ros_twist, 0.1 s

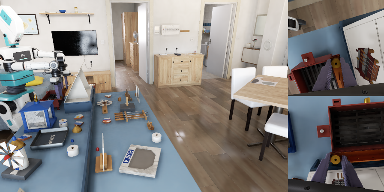R 621 -237 120, 0 0 -100, -15 99 0, 33. L 532 -16 120, 0 1 -100, 97 25 0, 25. Base. Camera 1550 -1543 640, -16 93 -34, 99 17 -1

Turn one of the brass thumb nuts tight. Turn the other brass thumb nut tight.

right_twist: {linear: {x: 0.000, y: 0.000, z: 0.000}, angular: {x: 0.00, y: 0.00, z: 0.00}}
right_gripper: {position: 0.000}
left_twist: {linear: {x: 0.000, y: 0.000, z: 0.000}, angular: {x: 0.00, y: 0.00, z: 0.00}}
left_gripper: {position: 0.000}
cmd_vel: {linear: {x: 0.000, y: 0.000}, angular: {z: 0.00}}
